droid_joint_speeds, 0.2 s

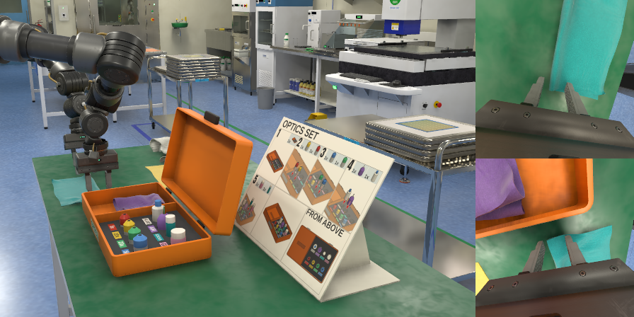R joints 82 53 -121 125 -60 -25 88, 345 -344 21, 0 0 -100, -93 38 0, 41. L joints 84 -13 -122 78 -42 6 -109, 428 -131 26, -12 -29 -95, -93 38 0, 42. Torso joints 786. Base. Camera -403 -1617 543, 69 67 -28, 69 -72 0

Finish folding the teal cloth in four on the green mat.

[-0.08, -0.02, 0.03, -0.05, 0.02, -0.03, -0.03, 0.63, -0.05, -0.01, -0.03, -0.05, 0.02, -0.01, -0.03, 0.62, -0.001, 0.000, 0.000, 0.00]
